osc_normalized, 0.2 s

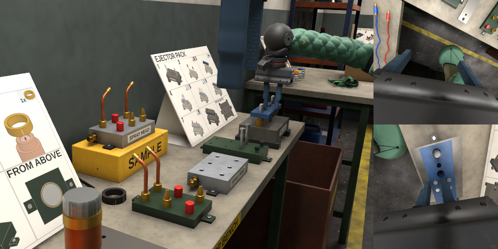R 520 -415 119, 0 0 -100, 98 -17 0, 24. L 515 452 351, 0 0 -100, 0 -100 0, 110. Camera 465 835 403, 25 -93 -28, -96 -27 4

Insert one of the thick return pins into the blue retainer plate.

[0.016, 0.048, 0.123, 0.000, 0.000, 0.000, 0.56, 0.000, -0.002, 0.000, 0.000, 0.000, 0.000, -1.00]
